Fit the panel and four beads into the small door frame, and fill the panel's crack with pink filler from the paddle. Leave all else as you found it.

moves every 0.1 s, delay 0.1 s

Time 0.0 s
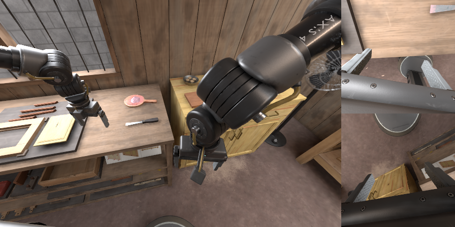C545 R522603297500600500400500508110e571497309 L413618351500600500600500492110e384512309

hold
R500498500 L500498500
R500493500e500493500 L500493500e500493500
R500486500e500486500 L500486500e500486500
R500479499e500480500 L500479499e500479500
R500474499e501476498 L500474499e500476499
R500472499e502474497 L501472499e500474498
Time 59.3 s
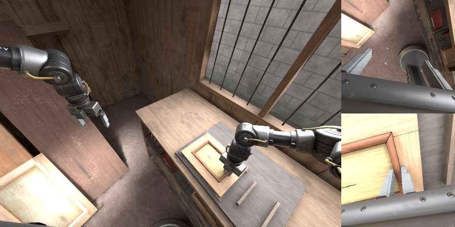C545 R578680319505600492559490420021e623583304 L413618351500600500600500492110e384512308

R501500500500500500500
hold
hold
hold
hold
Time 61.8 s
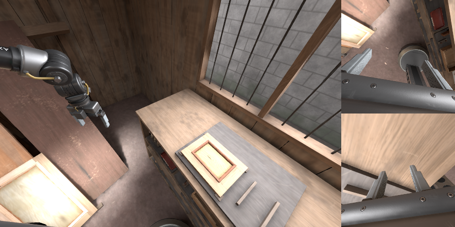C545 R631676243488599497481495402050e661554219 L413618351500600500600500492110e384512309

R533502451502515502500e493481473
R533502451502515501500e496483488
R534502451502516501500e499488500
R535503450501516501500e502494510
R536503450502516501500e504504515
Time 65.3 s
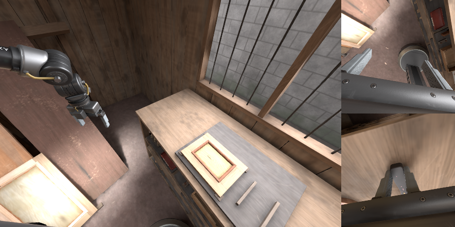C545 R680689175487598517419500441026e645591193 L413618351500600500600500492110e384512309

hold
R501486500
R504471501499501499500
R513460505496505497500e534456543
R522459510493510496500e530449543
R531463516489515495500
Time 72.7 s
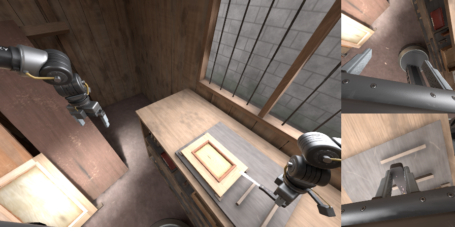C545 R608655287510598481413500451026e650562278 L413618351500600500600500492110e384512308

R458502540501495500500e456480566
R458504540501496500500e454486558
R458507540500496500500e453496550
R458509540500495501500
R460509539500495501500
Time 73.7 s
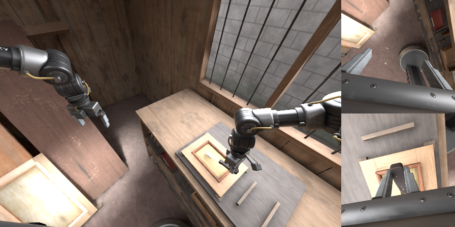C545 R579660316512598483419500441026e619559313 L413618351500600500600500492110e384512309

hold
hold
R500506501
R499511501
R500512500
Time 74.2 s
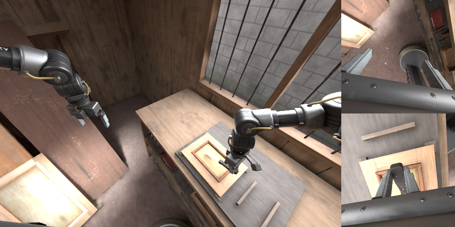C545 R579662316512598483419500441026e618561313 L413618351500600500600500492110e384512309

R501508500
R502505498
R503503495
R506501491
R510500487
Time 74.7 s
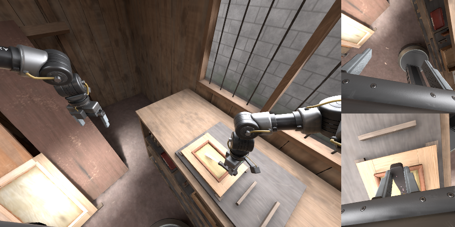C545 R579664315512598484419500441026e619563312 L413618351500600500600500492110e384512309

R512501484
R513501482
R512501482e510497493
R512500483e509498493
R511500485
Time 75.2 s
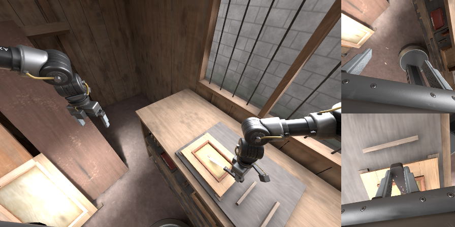C545 R585664308512598484419500441026e624563308 L413618351500600500600500492110e384512309

R510500487
R504496495
R496493505
R485492521
R477496531
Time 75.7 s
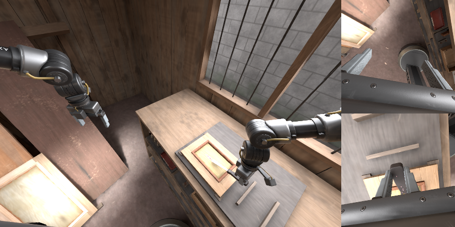C545 R585662307512598483419500441026e625561308 L413618351500600500600500492110e383512309

R477501531
R482506524
R492507511
R501506499
R508504490
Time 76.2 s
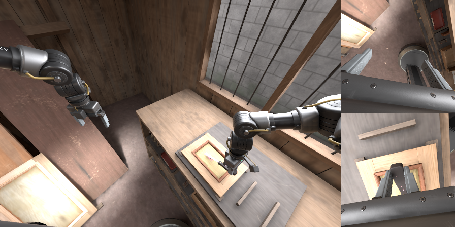C545 R579664316512598483419500441026e618563312 L413618351500600500600500492110e384512309

R511502485
R512501484
R512501483
R512501484e510498493
R512501483
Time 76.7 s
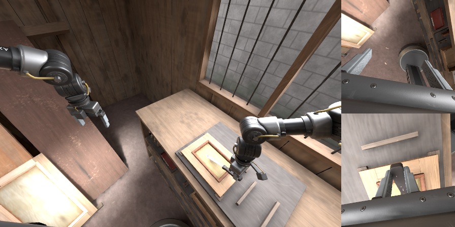C545 R584665308512598484419500441026e625563308 L413618351500600500600500492110e384512309

R512500484
R510500485
R506500490
hold
hold
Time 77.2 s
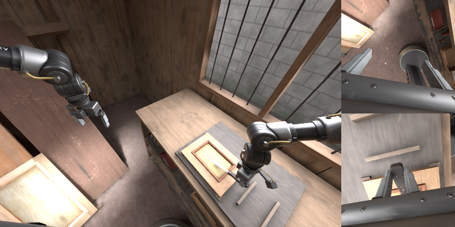C545 R588665303512598484419500441026e628563305 L413618351500600500600500492110e384512309

hold
R502488498
R505477494
R514479481501500501500
R524490466502500502500
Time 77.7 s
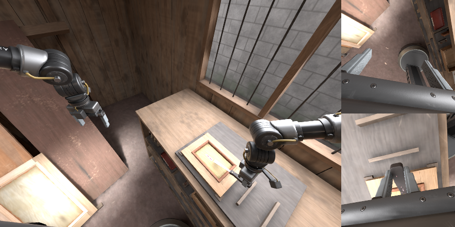C545 R590659300512598484419500441025e632559302 L413618351500600500600500492110e384512308

R532500455503500502500
R535504451503500502500e542503448
R535506451503500502500e541504441
R534506452503500502500e540505431
R533507452503500502500e537507420
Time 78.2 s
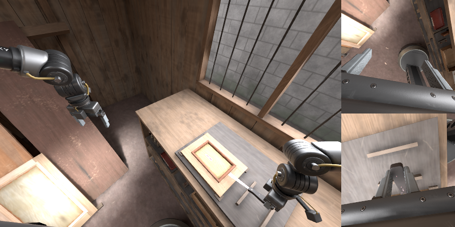C545 R606661278508599489419500441025e652561275 L413618351500600500600500492110e384512309

R533506452503500502500e531505410
R534508451504500502500e524499402
R535508452504501502500e515491399
R535507452504501502500
R534507452503500502500
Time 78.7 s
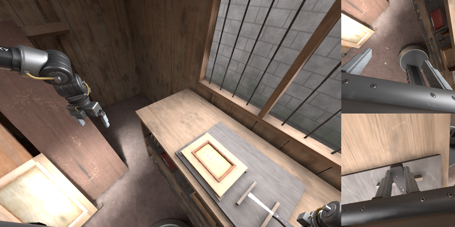C545 R623664254504600494419500442025e662559230 L413618351500600500600500492110e383512309

R534507452503499502500
R534507453504499503500e483479423
R534507453504500503500e478481430
R534507452504500502500e476486440
R534507452503500502500e477487451
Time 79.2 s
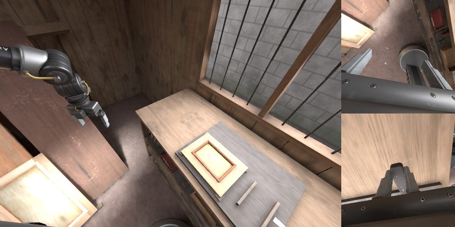C545 R640668231500600500419500442025e654549194 L413618351500600500600500492110e384512309

R534508452503499502500
R534508453504499502500
R534508453503500502500e481499470
R534507453503500502500e484503476
R533508453503500502500e489506484
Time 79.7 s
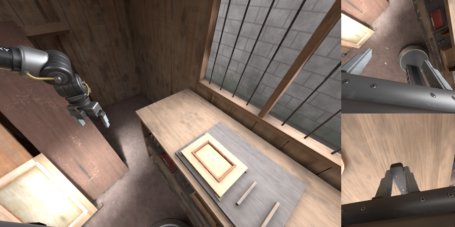C545 R655672210496600505419500441025e646547180 L413618351500600500600500492110e384512309

R533509451503500502500e493509490
R534510452503500502500e492516488
R535511453503500502500e490527487 Le500500500
R533511454503500502500e490534489
R529511458502500502500e494538495
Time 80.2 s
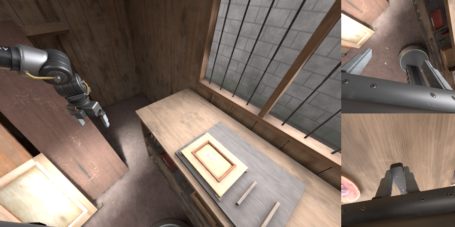C545 R673677184492599511419500441025e640557172 L413618351500600500600500492110e384512309

R524511466502500501500e496539500
R515517480e496543503
R506523492e494543505
R501522499e498535507
R499516500e499523506
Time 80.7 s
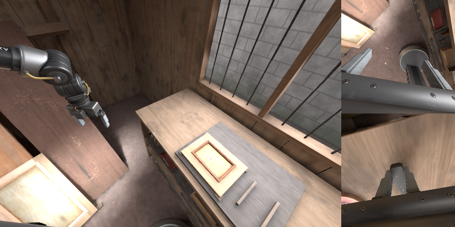C545 R680686175491599514419501441025e638577174 L413618351500600500600500492110e384512309

R499509500e501513504
R499505500500500500521e500508502
R500502500
hold
hold
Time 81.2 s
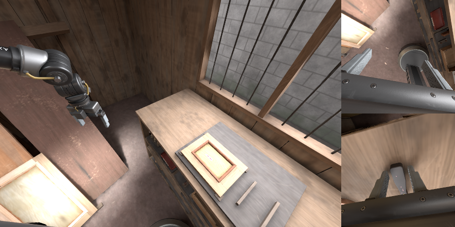C545 R680689175491599513419500441046e638581175 L413618351500600500600500492110e384512309

hold
hold
R500486500e498492493
R499472501e495482485
R495463503e490474478
R490463508
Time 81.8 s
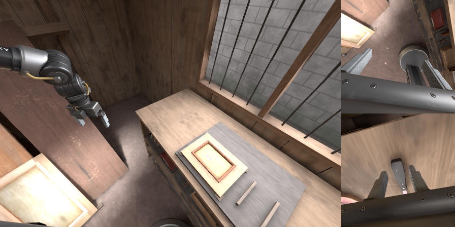C545 R679681176491599513419500441046e635575170 L413618351500600500600500492110e384512309

R483464515
R477465521e481470476
R473466525
R474469524
R482479516
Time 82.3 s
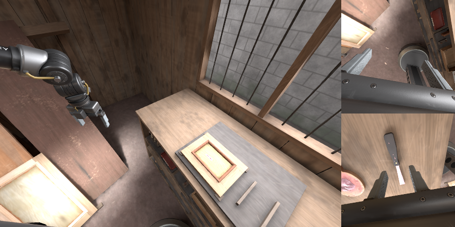C545 R670665184491599513419501441046e628563161 L413618351500600500600500492110e384512309

hold
hold
hold
hold
hold
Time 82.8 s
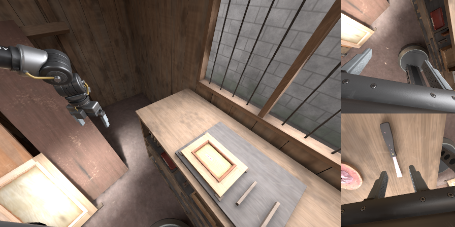C545 R667661187491599513419500441046e625559158 L413618351500600500600500492110e383512309

hold
hold
hold
hold
hold
hold
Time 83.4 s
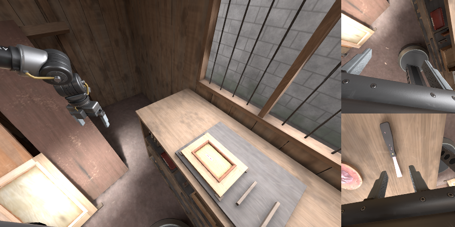C545 R667661187491599513419500441046e625560158 L413618351500600500600500492110e384512309

hold
hold
hold
hold
hold
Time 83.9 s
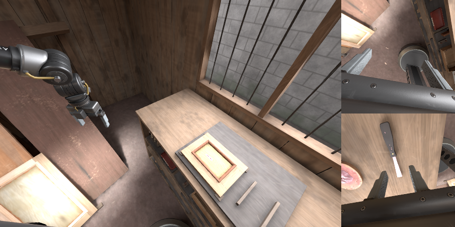C545 R667661187491599513419500441046e625560158 L413618351500600500600500492110e384512309

hold
hold
hold
hold
hold
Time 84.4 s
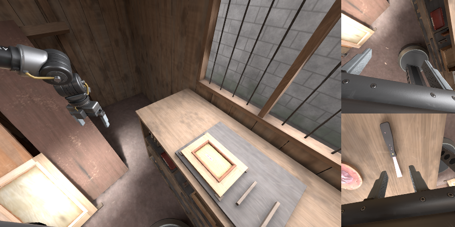C545 R667661187491599513419500441046e625560158 L413618351500600500600500492110e384512309

done
